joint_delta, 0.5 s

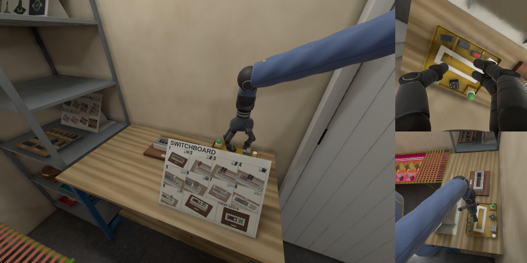R joints -52 146 45 109 -60 22 68, 747 -247 159, -1 0 -100, 0 100 0, 54, tips 0 -40 177, 15 36 178, -15 36 178. Torso joints 636. Head -3 33. Camera 147 -10 652, 84 -4 -55, -5 -100 0

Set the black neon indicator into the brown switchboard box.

R485497519496490491500499t500502500i500501500m500501500
